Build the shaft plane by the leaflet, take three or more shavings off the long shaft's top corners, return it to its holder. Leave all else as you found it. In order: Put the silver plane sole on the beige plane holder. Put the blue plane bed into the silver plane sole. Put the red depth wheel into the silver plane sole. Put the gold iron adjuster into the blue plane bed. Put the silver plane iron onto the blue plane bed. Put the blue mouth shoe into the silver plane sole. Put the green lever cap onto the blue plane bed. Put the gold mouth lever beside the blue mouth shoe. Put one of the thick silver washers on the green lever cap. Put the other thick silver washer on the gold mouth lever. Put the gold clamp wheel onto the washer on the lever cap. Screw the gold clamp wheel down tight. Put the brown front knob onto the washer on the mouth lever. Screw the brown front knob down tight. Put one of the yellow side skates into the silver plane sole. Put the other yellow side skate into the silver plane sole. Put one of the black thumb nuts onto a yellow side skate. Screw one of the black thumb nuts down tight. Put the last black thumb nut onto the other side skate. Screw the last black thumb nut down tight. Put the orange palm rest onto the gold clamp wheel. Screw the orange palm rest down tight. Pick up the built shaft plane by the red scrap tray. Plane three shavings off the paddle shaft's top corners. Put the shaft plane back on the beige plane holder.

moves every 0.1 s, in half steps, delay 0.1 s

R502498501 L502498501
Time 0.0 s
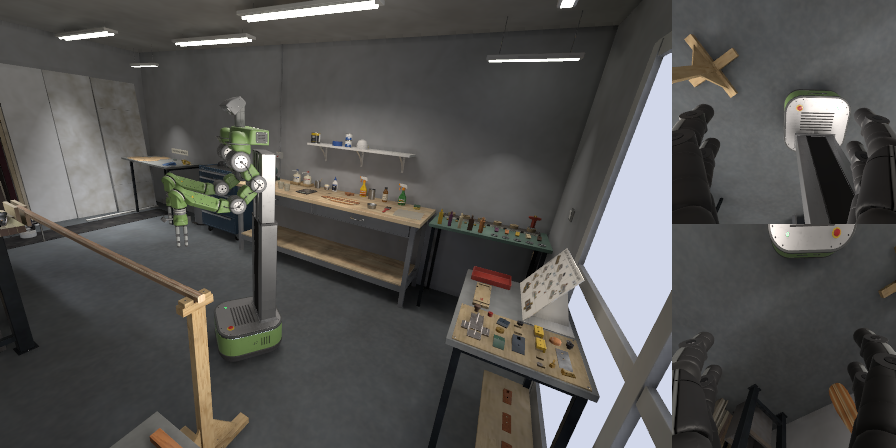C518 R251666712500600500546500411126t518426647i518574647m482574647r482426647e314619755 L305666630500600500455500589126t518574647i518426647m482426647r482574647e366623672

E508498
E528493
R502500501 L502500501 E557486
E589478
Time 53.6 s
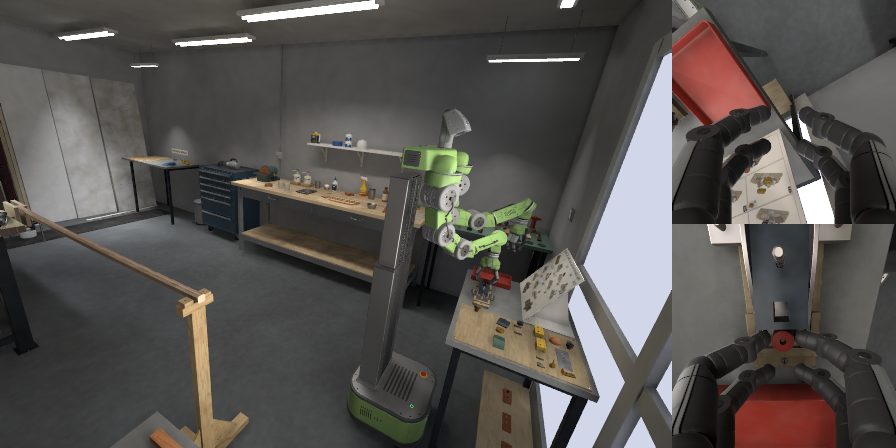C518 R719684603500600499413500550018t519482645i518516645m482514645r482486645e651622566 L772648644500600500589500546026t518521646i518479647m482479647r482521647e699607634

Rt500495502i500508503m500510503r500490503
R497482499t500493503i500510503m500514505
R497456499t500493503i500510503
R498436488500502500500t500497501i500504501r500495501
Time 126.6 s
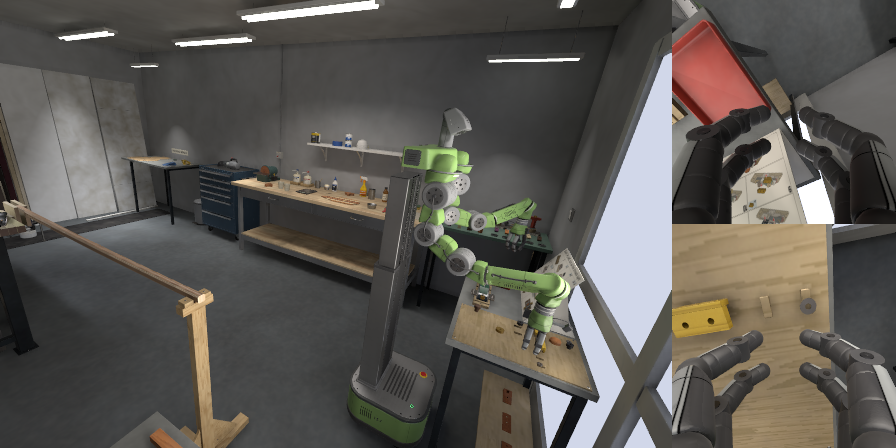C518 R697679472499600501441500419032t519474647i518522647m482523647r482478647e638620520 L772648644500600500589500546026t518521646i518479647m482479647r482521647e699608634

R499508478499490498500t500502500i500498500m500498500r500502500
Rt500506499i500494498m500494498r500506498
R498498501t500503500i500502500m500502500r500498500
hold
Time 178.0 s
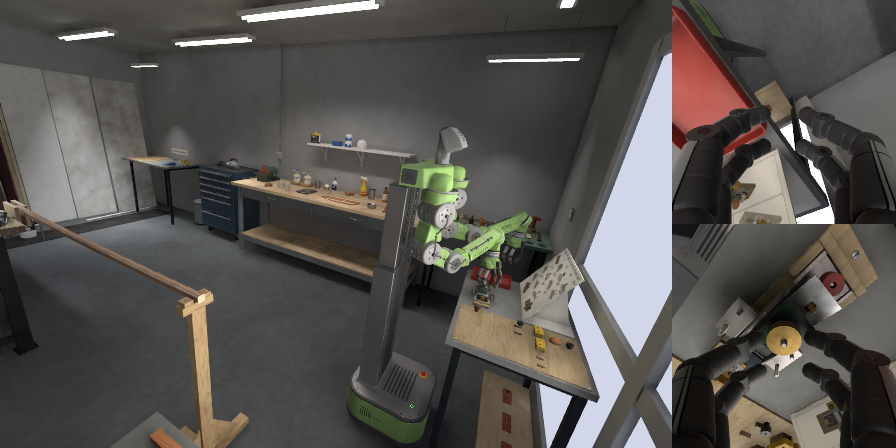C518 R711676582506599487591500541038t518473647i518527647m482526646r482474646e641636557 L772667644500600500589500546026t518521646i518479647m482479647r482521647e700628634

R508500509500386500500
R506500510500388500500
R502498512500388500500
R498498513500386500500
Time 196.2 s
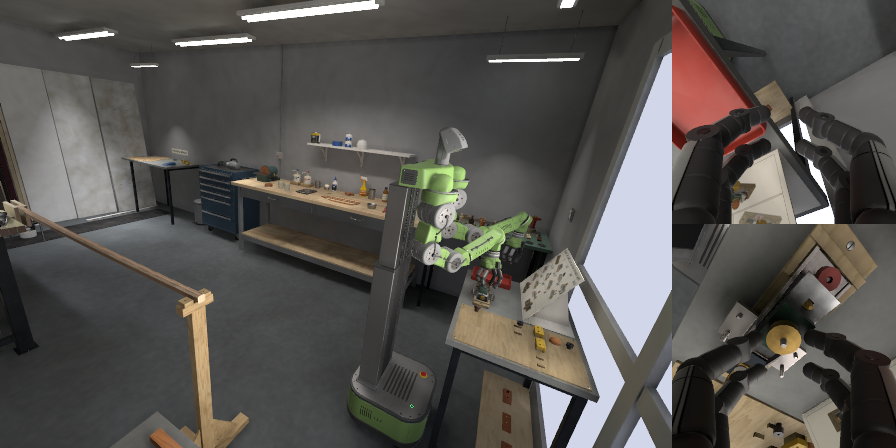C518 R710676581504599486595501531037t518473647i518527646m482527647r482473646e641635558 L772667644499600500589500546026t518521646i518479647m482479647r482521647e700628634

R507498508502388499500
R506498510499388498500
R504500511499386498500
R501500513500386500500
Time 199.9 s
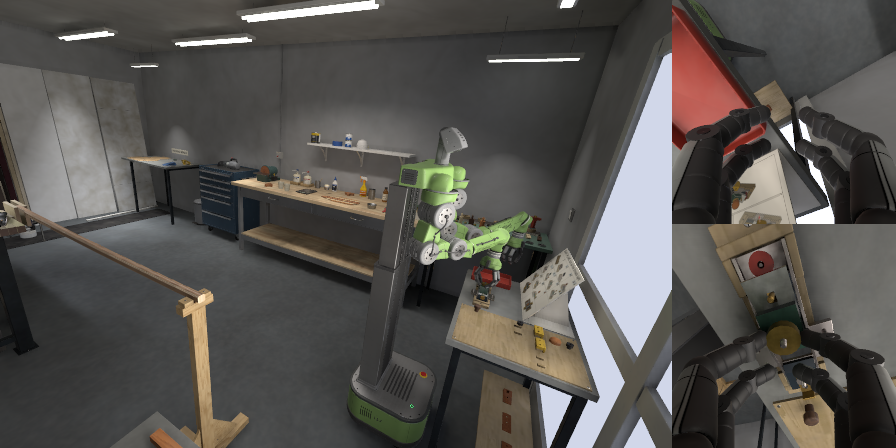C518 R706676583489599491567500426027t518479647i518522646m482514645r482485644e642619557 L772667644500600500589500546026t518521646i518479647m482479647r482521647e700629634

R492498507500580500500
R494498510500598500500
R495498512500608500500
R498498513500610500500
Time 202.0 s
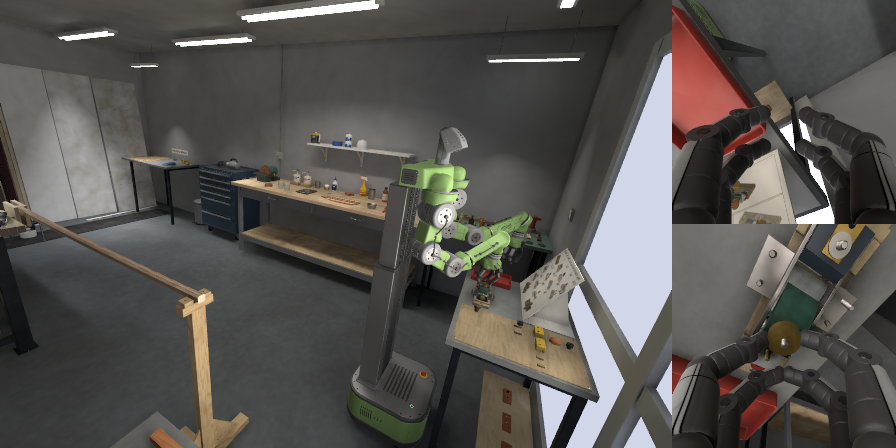C518 R709676590499599514400500496023t518481646i518520646m482505640r482494641e641639555 L773668644499600500589500546026t518521646i518479647m482479647r482521647e700629634

R497496499500522500500
R500496500499534498500
R502498499499540498500
R501496497500544500500
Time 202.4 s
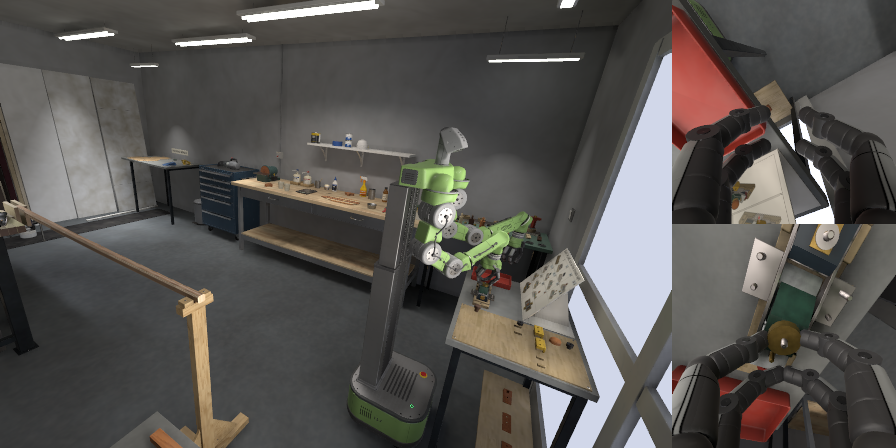C518 R709676590502599514401500514023t518481646i518520646m482504641r482494641e640640555 L773668644499600500589501546026t518521646i518479647m482479647r482521647e700629634

R501496497500546500500
R502496499500544500500
R501496497500538500500
R499496498500528500500
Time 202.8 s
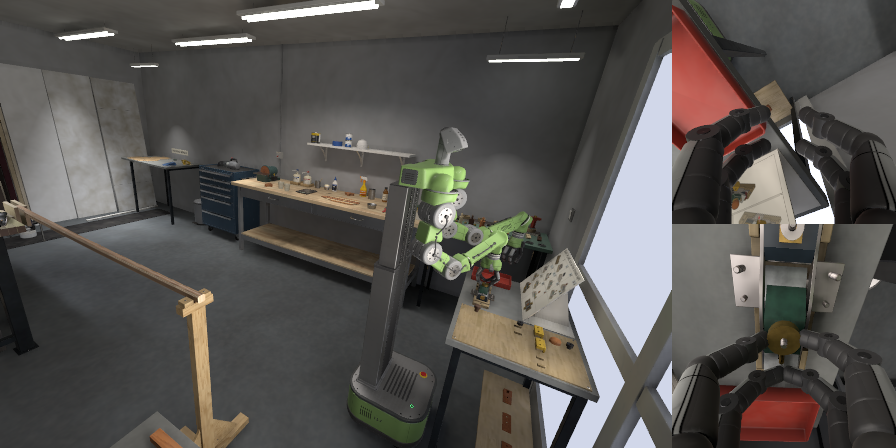C518 R711676589506599513411500545023t518481646i518520646m482504641r482494641e640643555 L773668644499600500589501546026t518521646i518479647m482479647r482521647e700629634

hold
hold
hold
R497498499500516500500
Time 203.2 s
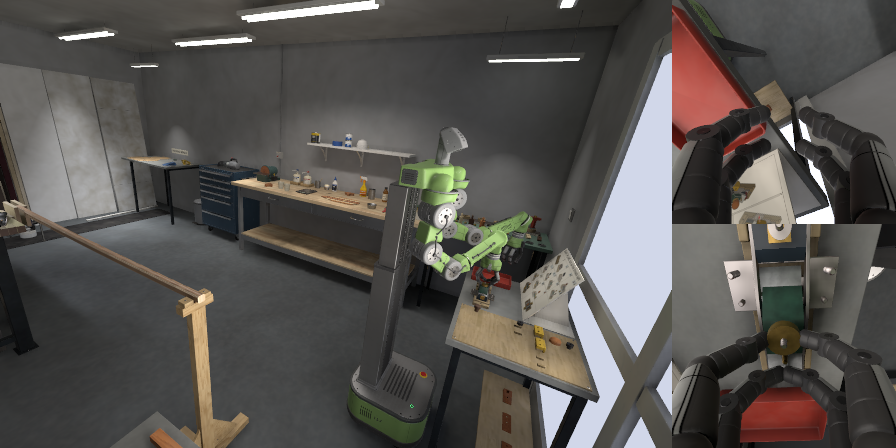C518 R711676589507599512414500552023t518481646i518520646m482504641r482494641e640643555 L773667644499600500589500546026t518521646i518479647m482479647r482521647e700629634

R499498498500528500500
R501496497500532500500
R500496496500530500500
R498498497500520500500
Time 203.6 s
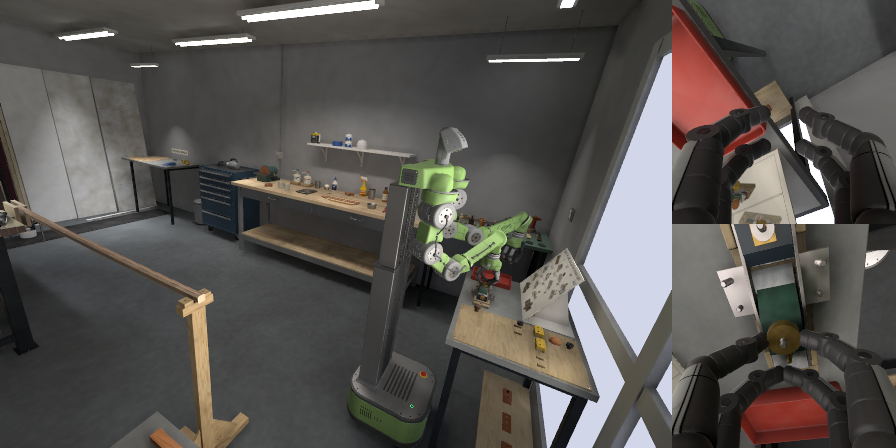C518 R712676589509599511425500566023t517481646i518520646m482504641r482494641e640644555 L772667644500600500589500546026t518521646i518479647m482479647r482521647e700629634

Ri499460478r500524485
Ri498460478
Ri498460478
R497498499500506500500i498460478
R497498499500514500500i498460478
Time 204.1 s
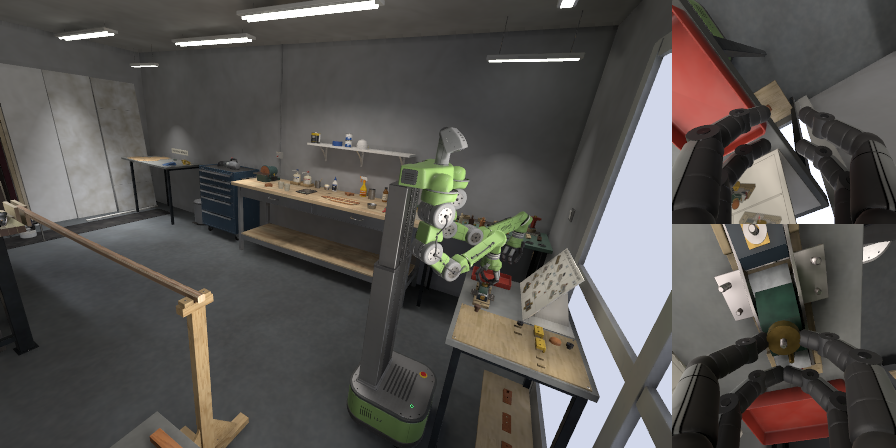C518 R712676589510599511428500569024t517480647i518520646m482504641r482494641e640644555 L772667644500600500589500546026t518521646i518479647m482479647r482521647e700629634

R499498498500522500500i498460478
R498498497500524500500i498461478
R498498497500524500500i497460478
Ri497460478
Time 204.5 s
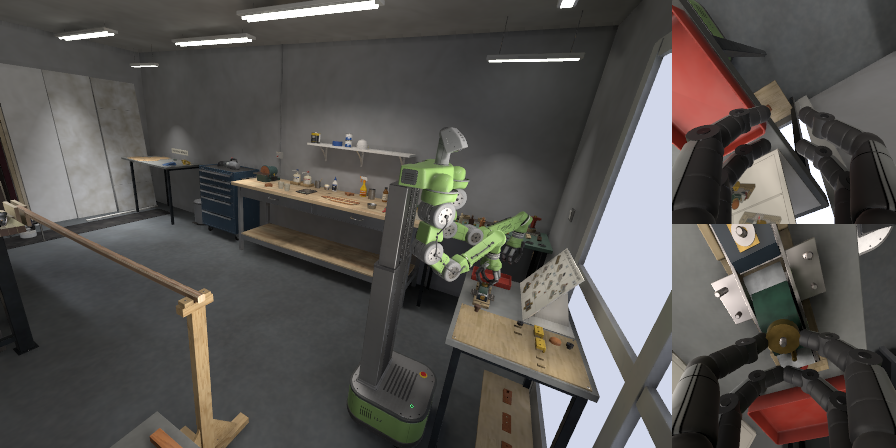C518 R712676589511599509437500578023t516481647i518520646m482504641r482494641e640645555 L773668644499600500589501546026t518521646i518479647m482479647r482521647e700629634

R493498495498508501500i497461478
R492498493i497461478
Ri497461478
Rt501523489i497469485m500482489r500519489
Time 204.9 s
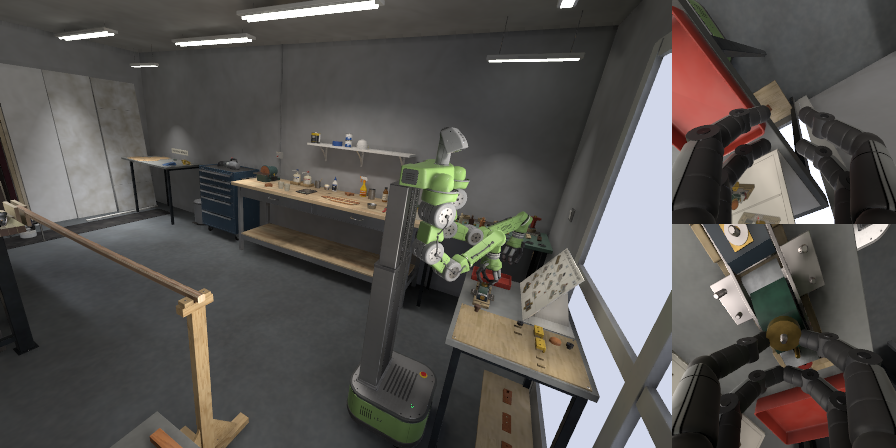C518 R713676589512599508441500581022t517481647i518520646m482504641r482494641e640645555 L773668644499600500589501546026t518521646i518479647m482479647r482521647e700629634

Rt501508497i499488496m500493497r500507497
Rt500499500i500500501m500501500r500499500
Rt500499500i500501500
Rt500499500i500501500m500501500r500499500
Rt501499500i500501500m500502500r500498500
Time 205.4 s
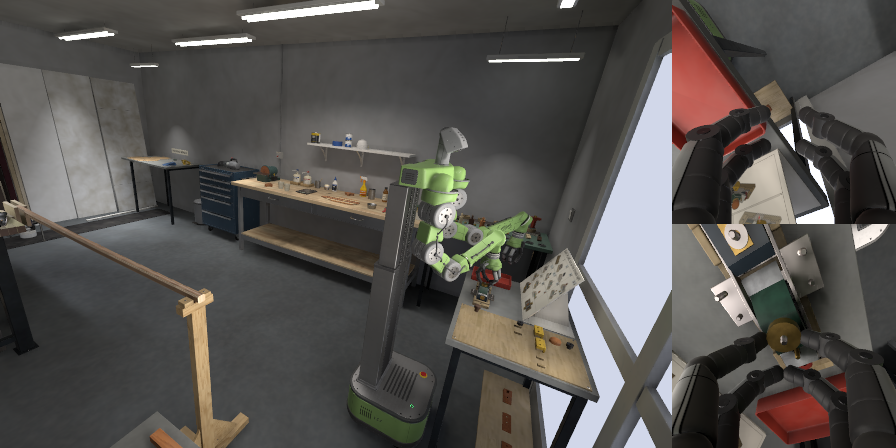C518 R712676588512599508441500581028t517478647i518523647m482506642r482492642e640645555 L772667644500600500589500546026t518521646i518479647m482479647r482521647e700629634

Rt501496499i500504499m500508501r500492501
Rt501493499i500507499m500515503r500486503
Rt501495499i500508499m500516503r500485503
Rt501498500i500503500m500513503r500488503
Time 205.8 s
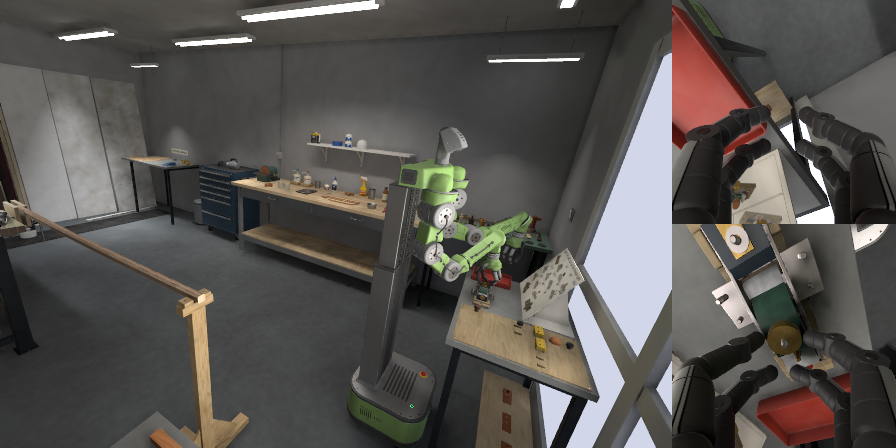C518 R712676588511599508441500581038t518473646i518527646m482516644r482483644e640645555 L772667644500600500589500546026t518521646i518479647m482479647r482521647e700629634

Ri500499501m500508502
Ri500497500r500496501
Ri500497501
Ri500498500
hold
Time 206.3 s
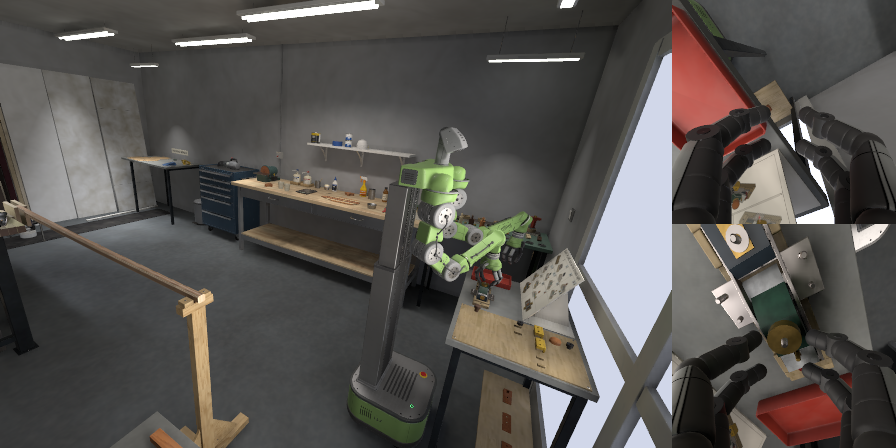C518 R712676588511599508441500581039t519473646i518528647m482526646r482474646e640645555 L772667644500600500589500546026t518521646i518479647m482479647r482521647e700629634

hold
hold
R497498499
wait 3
R497498499
R497494499
R495474496
R489458488
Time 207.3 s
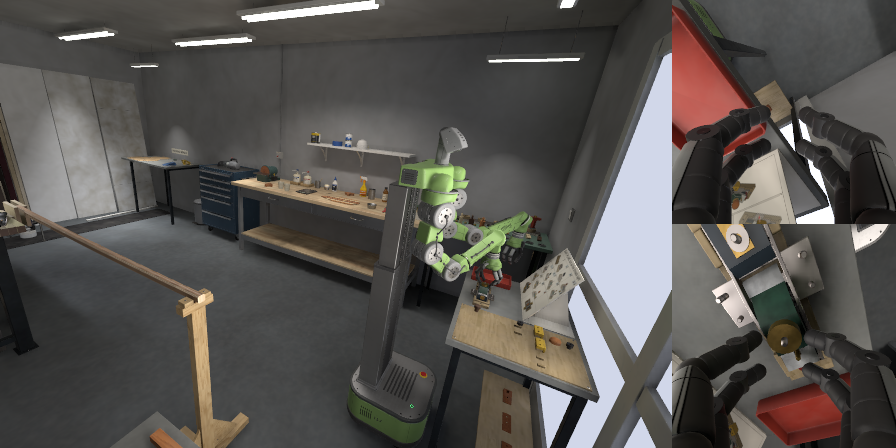C518 R712676588511599508441500581038t519473646i518527647m482526646r482474646e640645555 L772667644500600500589500546026t518521646i518479647m482479647r482521647e700629634

R471474461499498503500
R452498433497496506500
R444512419494496506500
R443516417494496506500
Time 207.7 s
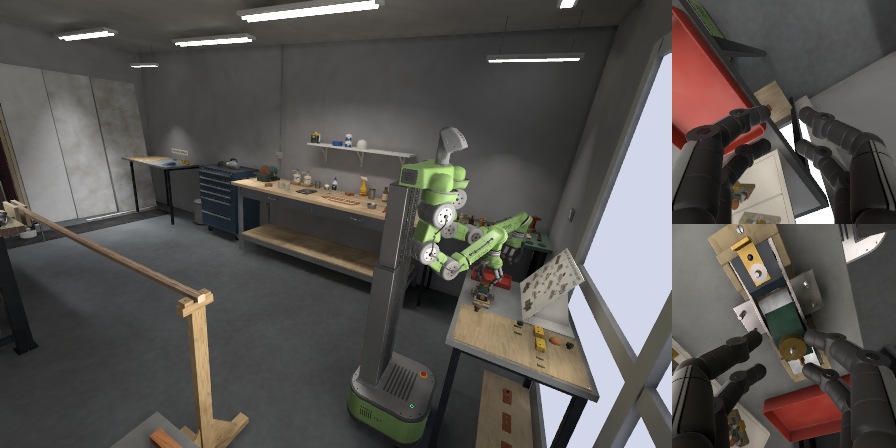C518 R707671580509599507440500580038t519473646i518527647m482526646r482474646e635642552 L773668644499600500589501546026t518521646i518479647m482479647r482521647e700629634

R443518417493496508500
R444518419493496508500
R444518422495496507500
R446518422494496506500
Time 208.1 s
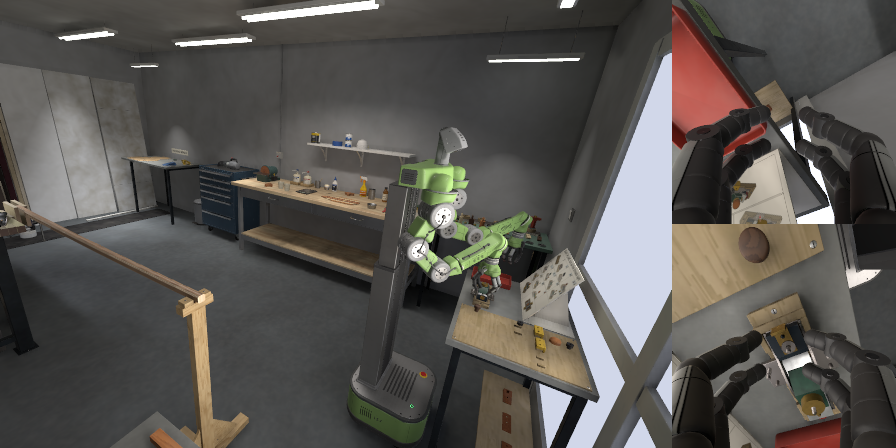C518 R695674562504600504438500578038t519473646i518527647m482526646r482474646e622642545 L772667644499600500589501546026t518521646i518479647m482479647r482521647e700629634

R453514435494496506500
R466510453496498505500
R481506474
hold
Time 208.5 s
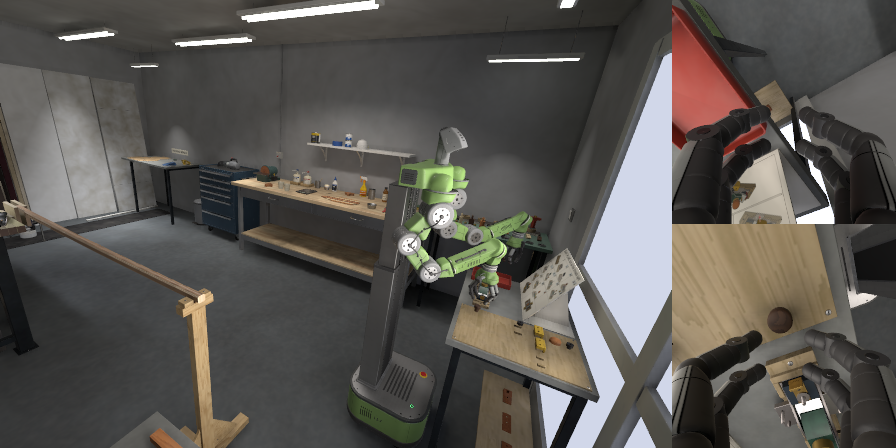C518 R685677548501600501436500577038t519473646i518527647m482526646r482474646e612641543 L772667644500600500589500546026t518521646i518479647m482479647r482521647e700629634

R497502499498498501500
hold
hold
R497514499
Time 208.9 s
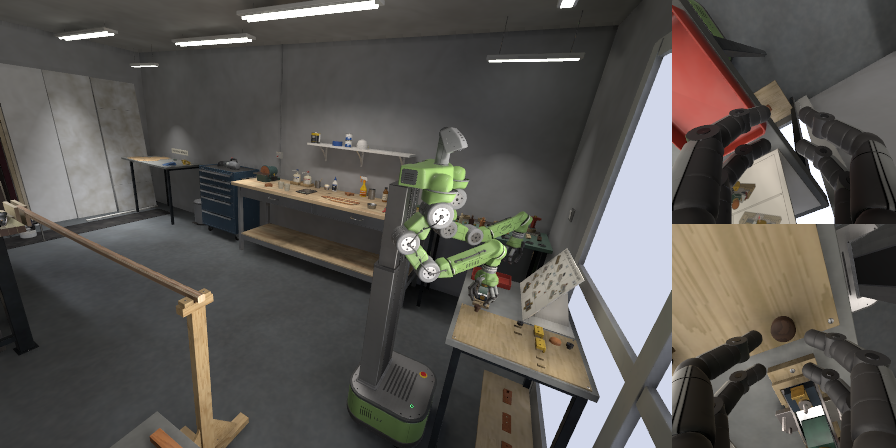C518 R685678547500600500435500576038t519473646i518527647m482526646r482474646e612641543 L773668644499600500589501546026t518521646i518479647m482479647r482521647e700629634

R497528499e496510500
R499530498
R497524499
R497512499
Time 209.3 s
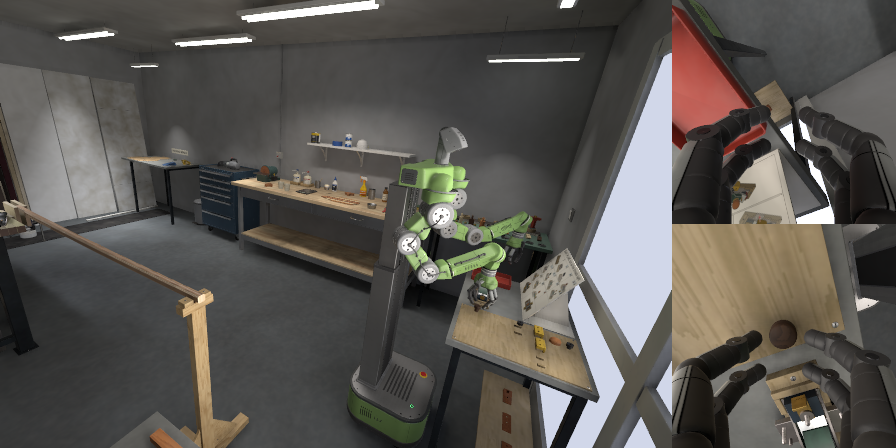C518 R685683547500600500435500576038t519473646i518527647m482526646r482474646e611643543 L772667644500600500589500546026t518521646i518479647m482479647r482521647e700629634

hold
hold
Rt500502500i500497500m500498500r500502500
Rt500508500i500492500m500492500r500508500
Rt500507500i500495500m500495500r500505500
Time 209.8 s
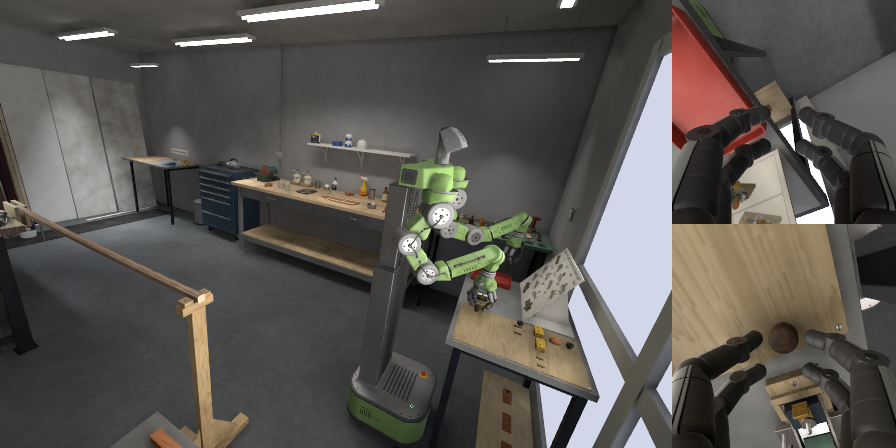C518 R685684547500600500435500576036t519474646i518526647m482525646r482474646e611644543 L772667644500600500589500546026t518521646i518479647m482479647r482521647e700629634

Rt500504499i500494499m500494499r500506499
Rt500501500i500498500m500499500r500501500
Rt500504500i500495500m500496500r500504500
Rt500501501i500499501m500497501r500503501
Rt500499500i500501500m500496500r500504500
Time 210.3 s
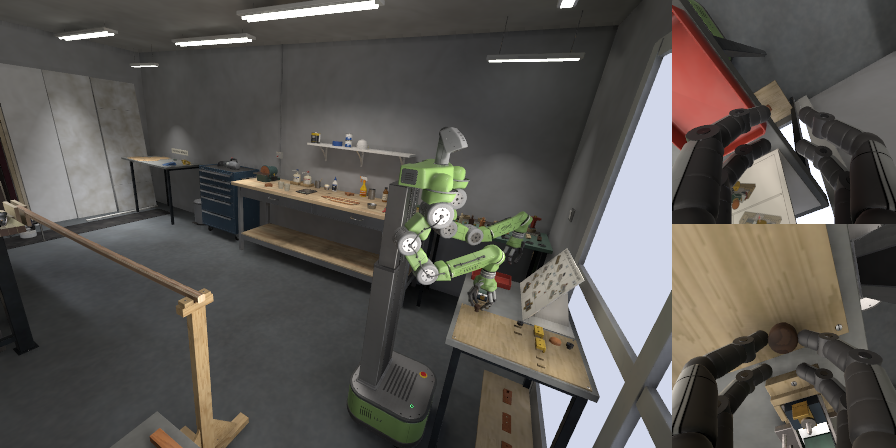C518 R685684547500600500435500576025t519479646i518520647m482520646r482480646e611644543 L772667644500600500589500546026t518521646i518479647m482479647r482521647e700629634

Rt500502499i500496498m500499499r500501499
Rt500507498i500490497m500494498r500506498
Rt500510497i500486495m500490496r500510496
Rt500510496i500486495m500490496r500510496
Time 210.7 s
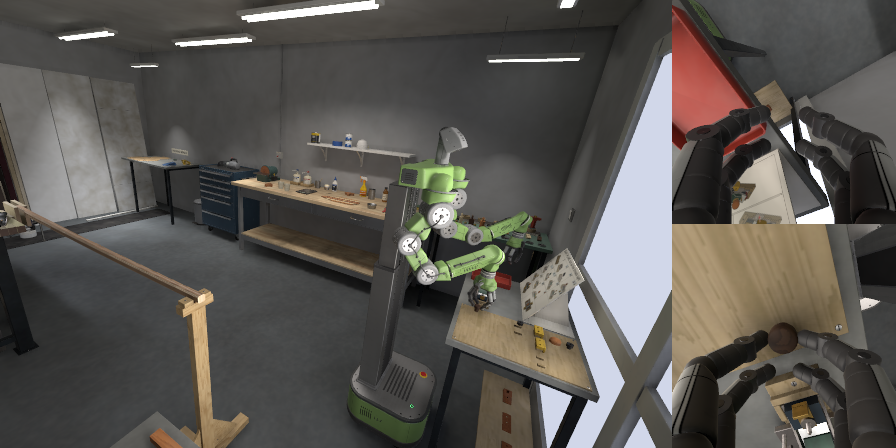C518 R685684547500600500435500576024t519480647i518519646m482516645r482484645e611644543 L772667644500600500589500546026t518521646i518479647m482479647r482521647e700629634

R497498499t500510496i500485495m500492497r500508497
R497486499t500510497
R499474503m500498500r500502500
R511464519500494500500
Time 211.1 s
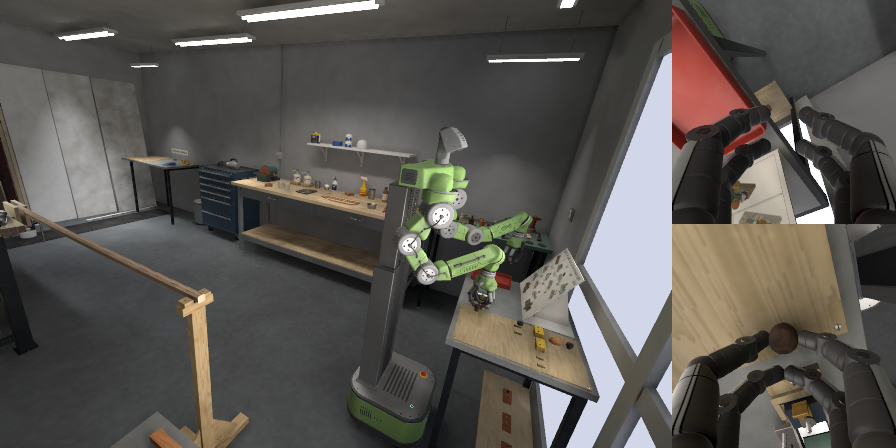C518 R685683547500600500435500576022t519481646i518519646m482507642r482493642e611643543 L772667644500600500589500546026t518521646i518479647m482479647r482521647e700629634

R524462537500484500500
R535464556500476500500
R541468568500472500500
R546472573500470500500
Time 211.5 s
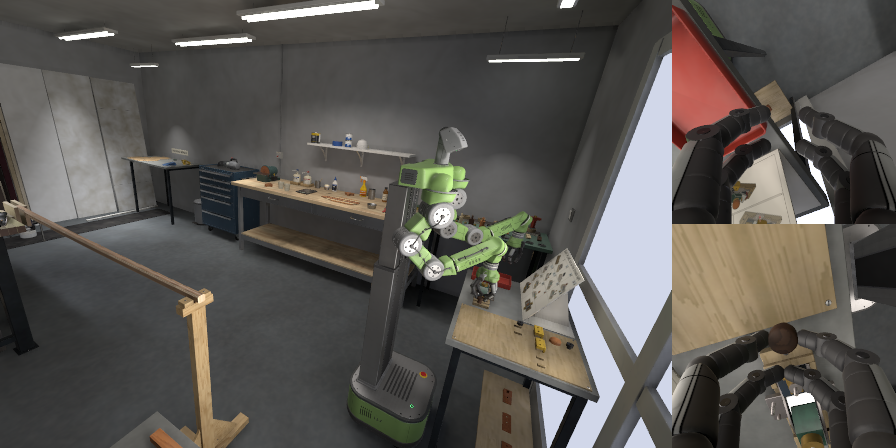C518 R690675555500600500428500569022t519481647i518519646m482507643r482493643e618638544 L772667644500600500589500546026t518521646i518479647m482479647r482521647e700629634

R544476569502470499500
R532490551502478499500
R517504530502486499500
R505506513
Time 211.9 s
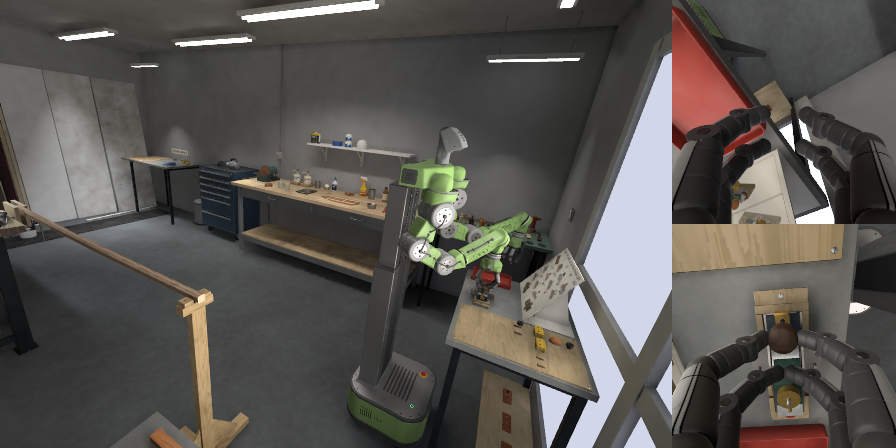C518 R699671569500600499415500553022t519481647i518519646m482507643r482493643e629634548 L773668644500600500589500546026t518521646i518479647m482479647r482521647e700629634

hold
hold
hold
R497508499
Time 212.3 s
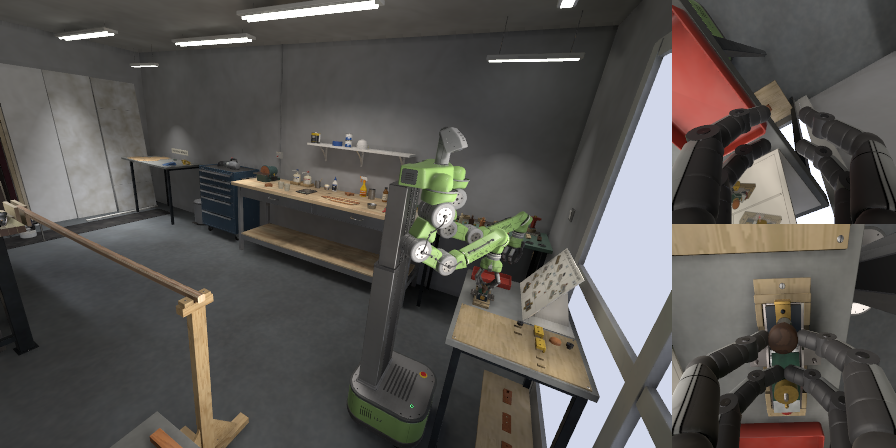C518 R700672571500600500414500551022t519481647i518519646m482507643r482493643e631635549 L772667644500600500589500546026t518521646i518479647m482479647r482521647e700629634

R497516502
R497516502e497506499
R497514499e497502499
R496508498e497502499
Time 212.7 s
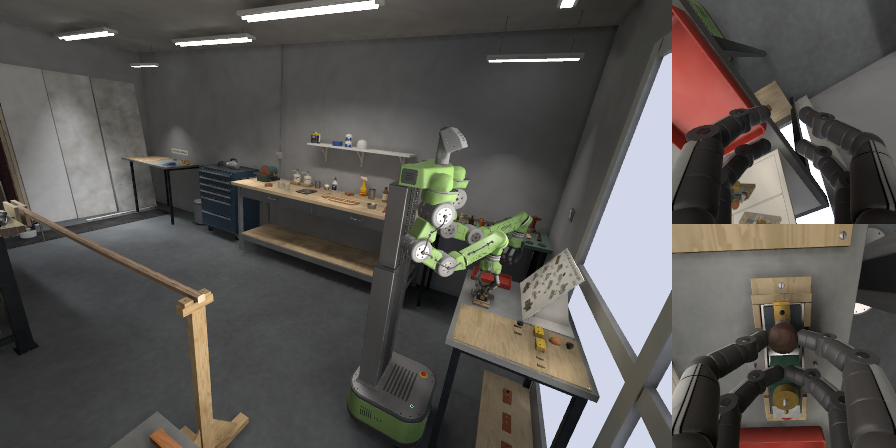C518 R700675571500600500414500551022t519481647i518519646m482507643r482493643e630636549 L772668644499600500589501546026t518521646i518479647m482479647r482521647e700629634

hold
hold
R501502497500526500500e502498499
R503502494500556500500i500487496m500500499r500501500e502492499 Le500502500
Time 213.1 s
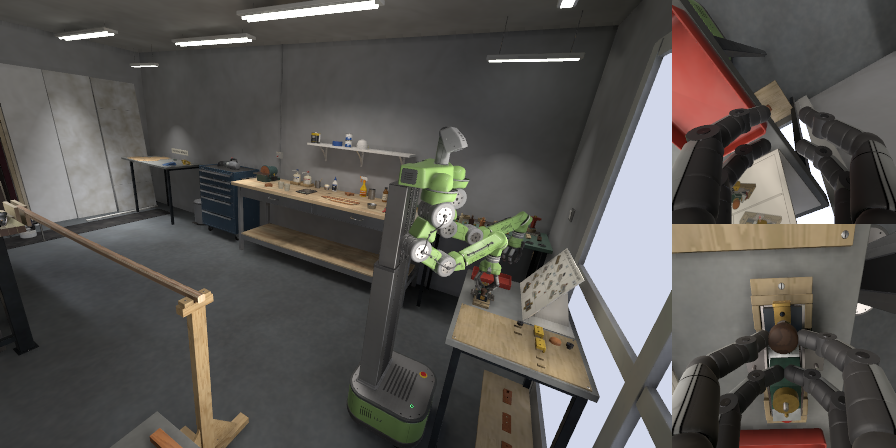C518 R700675571500600500414500551022t519481646i518519646m482507643r482493643e630636549 L772667644500600500589500546026t518521646i518479647m482479647r482521647e700629634

R504502491500572500500t500509497i500488496m500501500r500499500
R506502490500580500500
R505502488502586499500t500508497
R502500487502586499500i500489497
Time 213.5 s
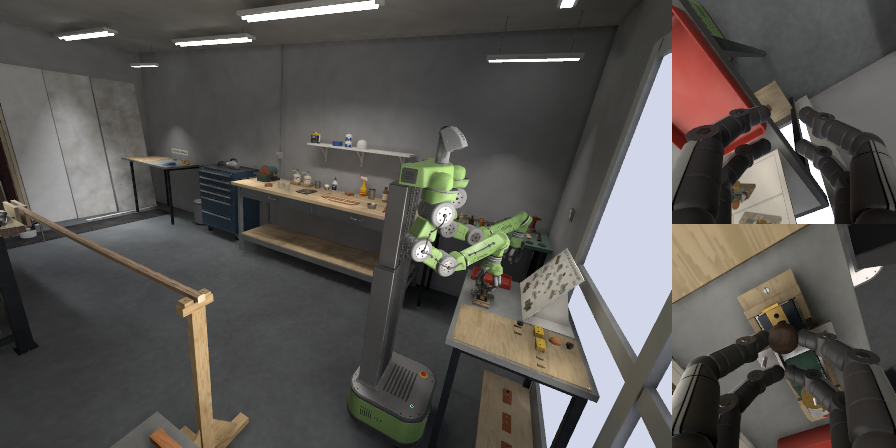C518 R702676569500600500448500586022t519481646i518519646m482508643r482492643e631636549 L772667644500600500589500546026t518521646i518479647m482479647r482521647e700629634

R499502487500586500500
R498502488500584500500
R496502489500576500500
R496502489500564500500
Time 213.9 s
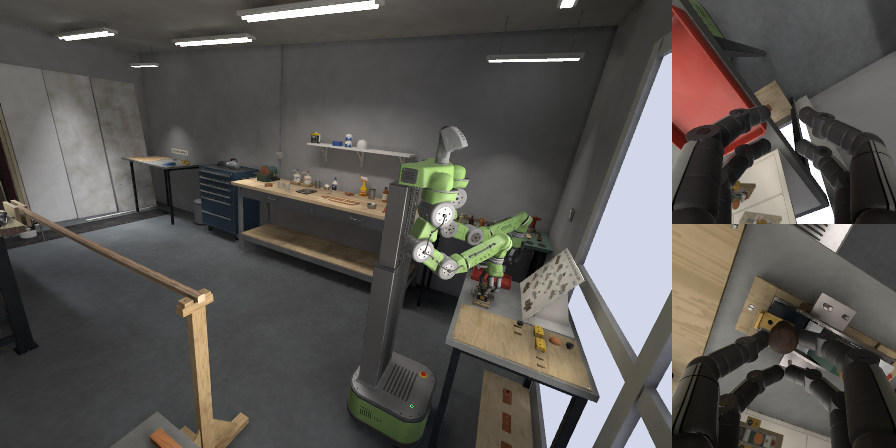C518 R702676567500600500509500600022t518481646i518519646m482508643r482492643e632639548 L772667644500600500589500546026t518521646i518479647m482479647r482521647e700629634

R496500493500540500500
hold
hold
R497502499t500506498i500492497
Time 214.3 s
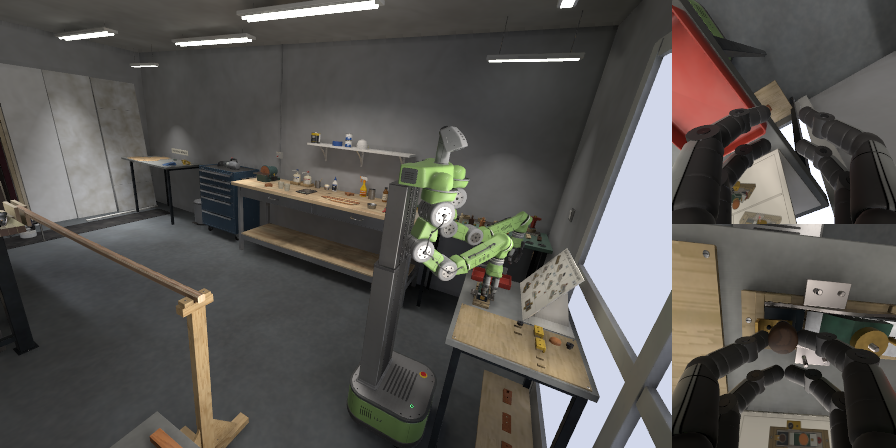C518 R702676565500600500539500592022t518481646i518519646m482508643r482492643e632641548 L772667644500600500589500546026t518521646i518479647m482479647r482521647e700629634

Rt500502499i500497499
Rt500499500i500501500
Rt500499500i500501500m500502500r500498500
Rt500498500i500502500m500503500r500497500
Rt500498500i500502500m500504500r500496500
Rt500495500i500505500m500508501r500492501
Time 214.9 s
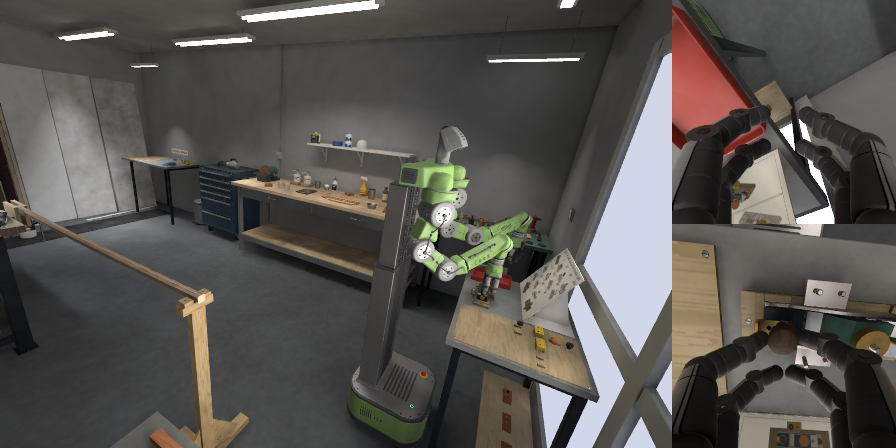C518 R702676565500600500539500592026t518479646i518521646m482509643r482491643e632641548 L773667644500600500589500546026t518521646i518479647m482479647r482521647e700629634

Rt500497500i500503500m500511502r500490502
Rt500499500m500511503r500490503
Rm500508503r500492503
R497498499500494500500m500505502
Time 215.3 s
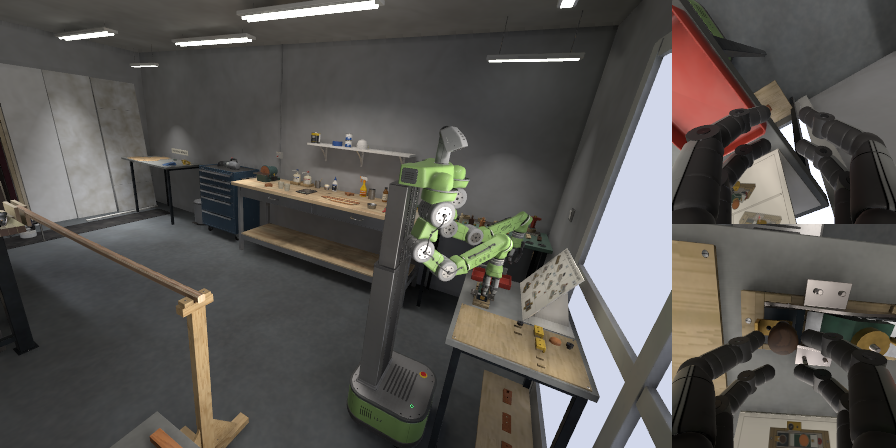C518 R702676565500600500539500592033t518475646i518524646m482519645r482481645e632641548 L772667644500600500589500546026t518521646i518479647m482479647r482521647e700629634

R498498504500468500500r500497501
R499498510500436500500
R498500513500414500500m500501500
R497498515500402500500r500499500
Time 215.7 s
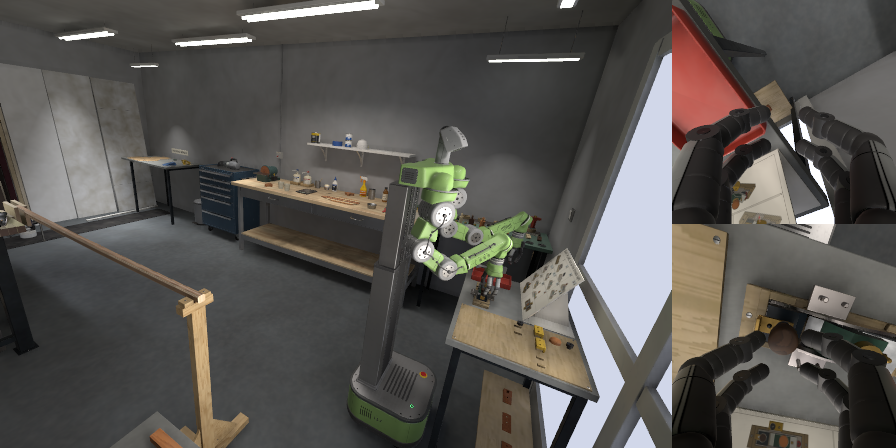C518 R702676566500600500515500599032t518476646i518524646m482523646r482477647e632640548 L772667644500600500589500546026t518521646i518479647m482479647r482521647e700629634

R495498515502398499500
R489500513502396499500
R488500511500396500500
R485498511500396500500
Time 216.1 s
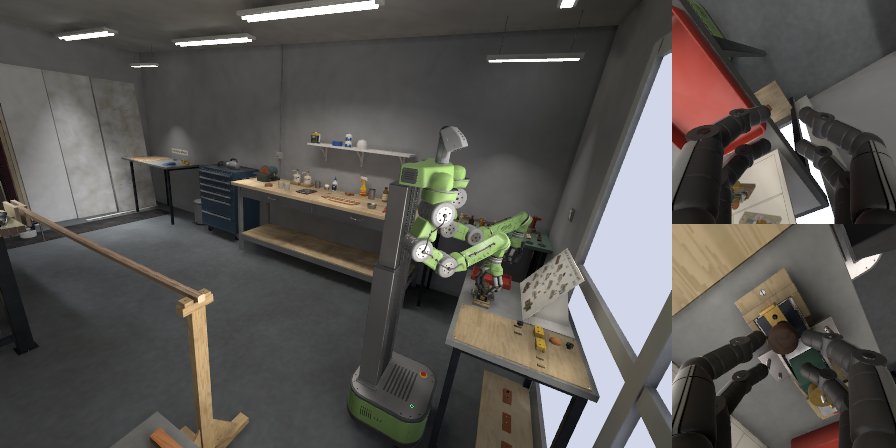C518 R701676570500600500442500582032t518476646i518524646m482524646r482476647e631637549 L772667644499600500589500546026t518521646i518479647m482479647r482521647e700629634

R483498507502396499500
R481500504502396499500
R482498501499396498500
R483498498499396498500
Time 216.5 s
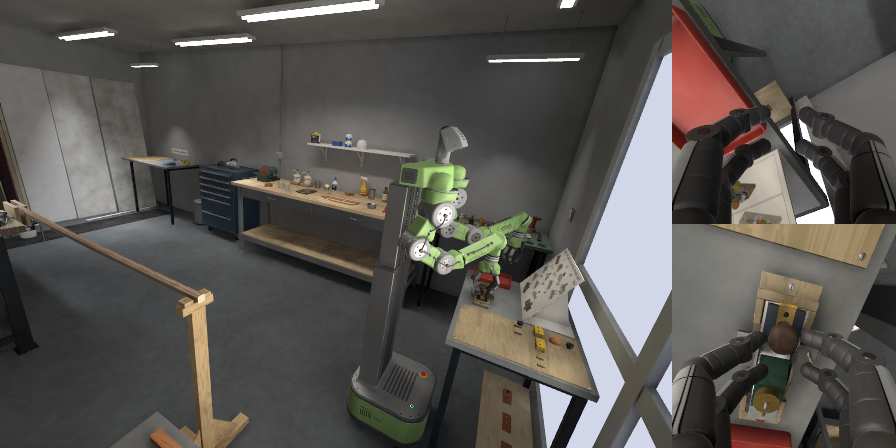C518 R698676572500600501401499516032t518476646i518524646m482524646r482476647e627633548 L772667644499600500589501546026t518521646i518479647m482479647r482521647e700629634

R483500494500396500500
R483500491500396500500e485492495
R485498490500396500500e488500495
R486498487500396500500e490502494
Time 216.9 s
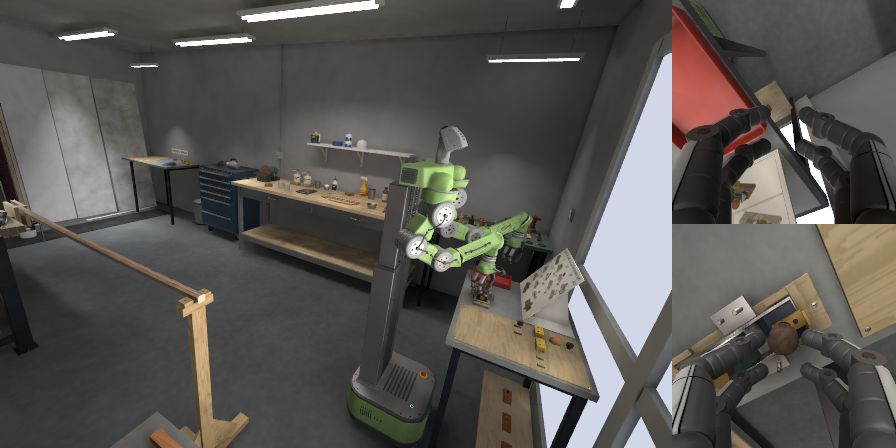C518 R695676571500600500419500441032t518476646i518524646m482524646r482476647e623630547 L772667644499600500589500546026t518521646i518479647m482479647r482521647e700629634

R489500485500396500500e491502496
R493500483500396500500e495502496
R496500484500396500500e496500498
R498498485500398500500e499500498
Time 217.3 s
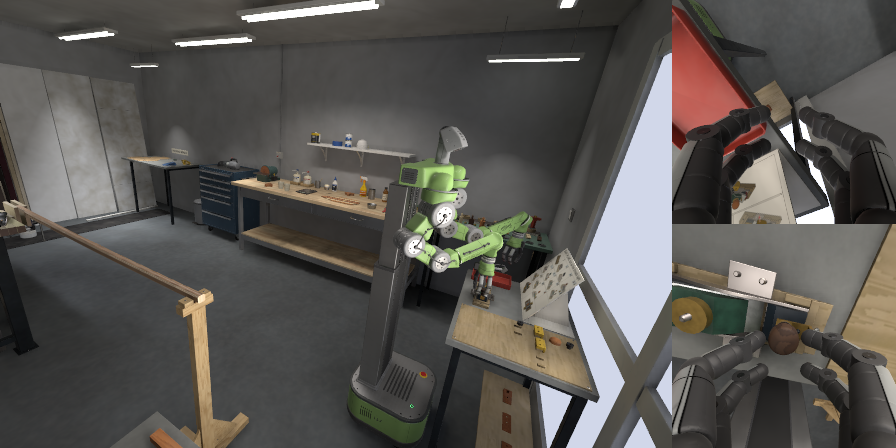C518 R693676568500600500485500401032t518476646i518524646m482524646r482476647e621630546 L772667644500600500589500546026t518521646i518479647m482479647r482521647e700629634

R501498486500408500500e502498499
R502498487500422500500e502492499
R500498493500454500500e502492499
R499500498500484500500
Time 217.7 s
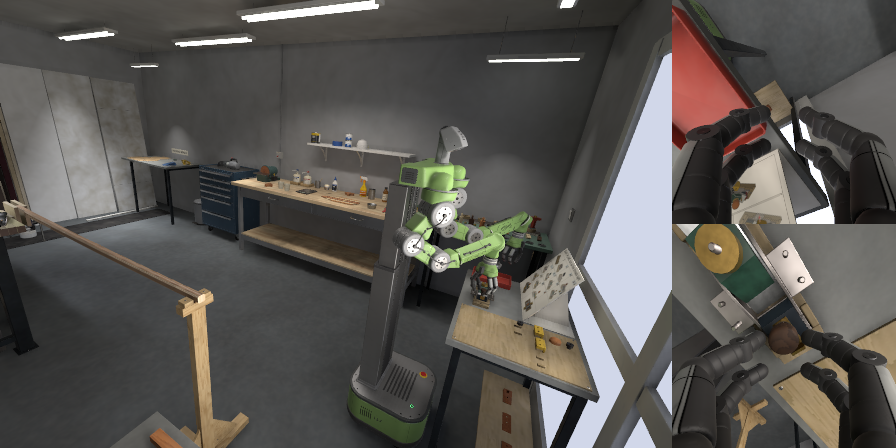C518 R694676565500600500552500414032t518476646i518524646m482524646r482476647e621629546 L772667644499600500589501546026t518521646i518479647m482479647r482521647e700629634

hold
hold
Rt500502500i500497500m500498500r500503500
Rt500505500i500495500m500495500r500505500
Rr500505500
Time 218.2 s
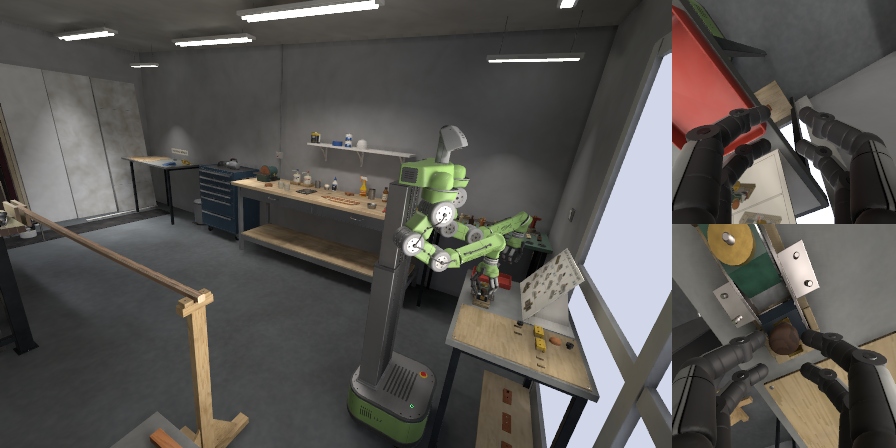C518 R694676565500600500558500418032t518476646i518524646m482524646r482476647e621629546 L772667644499600500589500546026t518521646i518479647m482479647r482521647e700629634

Rt500505500i500495500m500495500r500505500
Rt500502500i500501500m500495500r500505500
Rt500502499i500497499m500498499r500503499
Rt500505498i500491497m500494498r500507498
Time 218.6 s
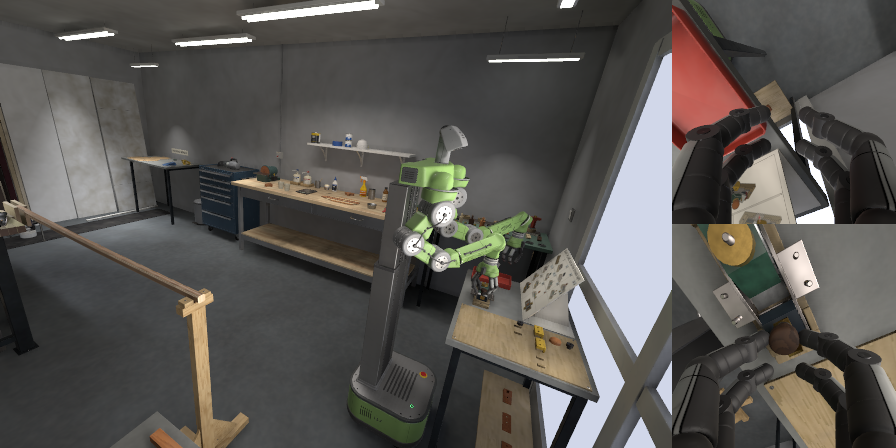C518 R694676565500600500558500418025t518480647i518521647m482518646r482482647e621629546 L772667644500600500589500546026t518521646i518479647m482479647r482521647e700629634

Rt500507498i500488496m500493497r500508497
R497498499500506500500
R495498503500536500500t500507498i500488497m500495499r500505498
R493498508499570498500i500489497
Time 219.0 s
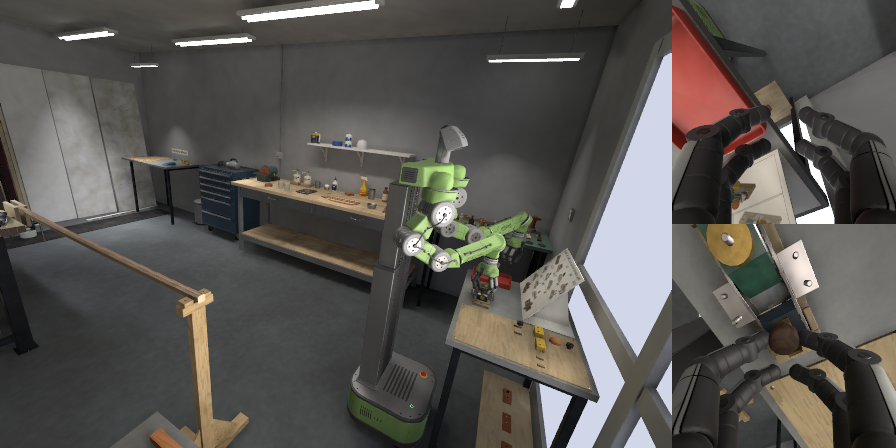C518 R694676565499600500556500417023t518481647i518520646m482512644r482490644e621629546 L772667644499600500589500546026t518521646i518479647m482479647r482521647e700629634

R494498513499594498500
R496498516500608500500
R500500516502612499500
R503500517500612500500e512516505
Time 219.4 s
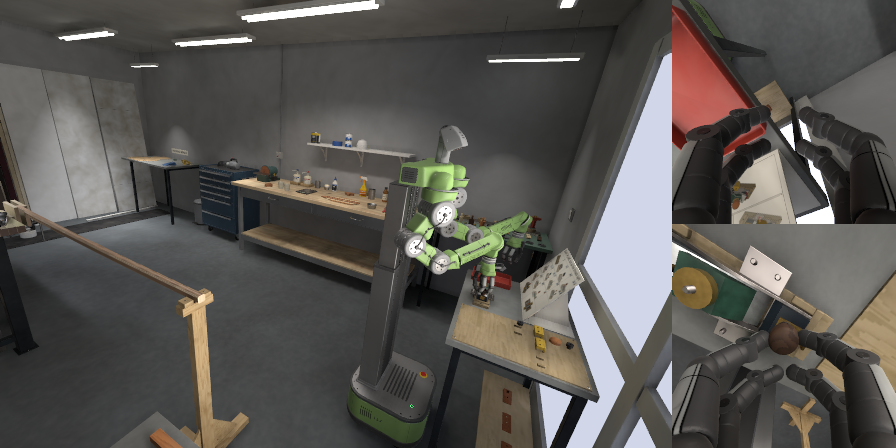C518 R693676567500600500493500400023t518481647i518519647m482509644r482492643e622633546 L772667644500600500589500546026t518521646i518479647m482479647r482521647e700629634

R506498515500614500500e513506506
R509498511500614500500e515502505
R512498509500614500500e515500505
R513500506500614500500e516498504
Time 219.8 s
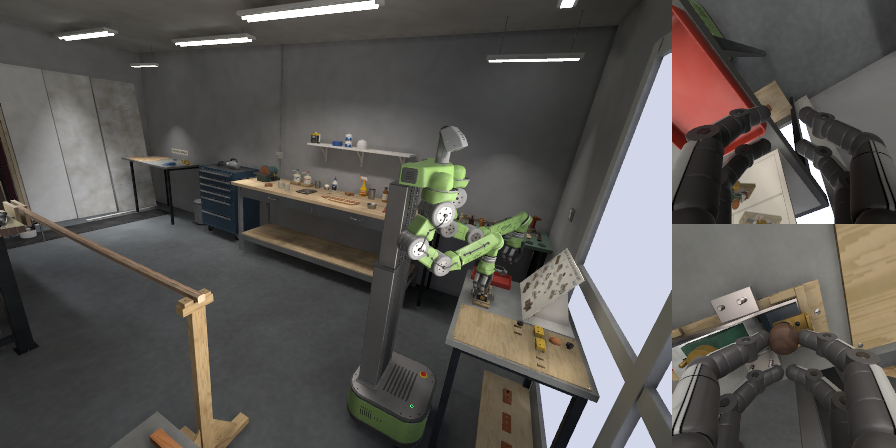C518 R695676571500600500420500440023t518481647i518519647m482509644r482492643e625635548 L772667644500600500589500546026t518521646i518479647m482479647r482521647e700629634

R514500504500614500500e516500504
R515500498500614500500e516502504
R513498495500614500500e515500503
R512498493499614498500e513502502
